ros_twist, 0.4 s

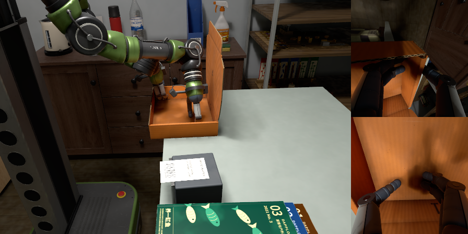R 533 -46 18, 3 4 -100, -13 99 4, 42, tips 0 -26 143, 12 35 146, -12 31 146. L 409 154 29, 20 32 -92, -3 95 32, 20, tips 0 20 144, 12 -20 145, -12 -16 144. Base. Camera 488 -889 526, -3 86 -51, 100 1 -4

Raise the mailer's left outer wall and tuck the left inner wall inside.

right_twist: {linear: {x: 0.000, y: 0.000, z: 0.000}, angular: {x: 0.00, y: 0.00, z: 0.00}}
right_gripper: {position: 0.048}
right_thumb: {thumb_x: 0.000, thumb_y: 0.000, thumb_z: 0.000}
right_index: {index_x: 0.000, index_y: 0.000, index_z: 0.000}
right_middle: {middle_x: 0.000, middle_y: 0.000, middle_z: 0.000}
left_twist: {linear: {x: 0.000, y: 0.005, z: 0.000}, angular: {x: 0.00, y: 0.00, z: 0.00}}
left_gripper: {position: 0.003}
left_thumb: {thumb_x: 0.000, thumb_y: -0.002, thumb_z: -0.001}
left_index: {index_x: 0.000, index_y: 0.004, index_z: 0.001}
left_middle: {middle_x: 0.000, middle_y: 0.000, middle_z: 0.000}
cmd_vel: {linear: {x: 0.000, y: 0.000}, angular: {z: 0.000}}
